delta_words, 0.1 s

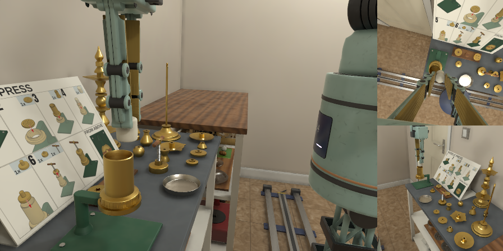R -104 97 442, 1 100 2, 12 -2 99, 33. Camera 344, 1 26 96, 100 -3 0

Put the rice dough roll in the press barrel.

R left 10 down 8 near 19 tipnear 1 ccw 3 close 1
